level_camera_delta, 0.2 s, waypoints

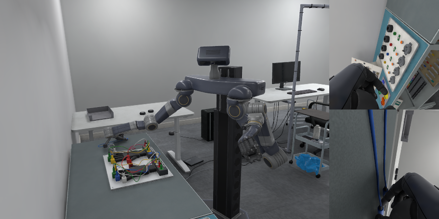R -339 681 1755, 69 56 46, -54 -4 84, 7, tips 13 31 125, 15 62 126, 6 44 75, -10 41 66, -21 39 60. L 349 457 895, 23 77 -60, 93 0 36, 11, tips 15 -28 124, 15 -66 126, 6 -43 74, -10 -40 66, -22 -39 60. Base. Camera 1451, -1 25 97, 100 4 0

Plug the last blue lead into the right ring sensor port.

R503506500499500500493t502506500i501494500l500500500 L500500500500500500501t500499500i500500500m500500500r500500500l501500499
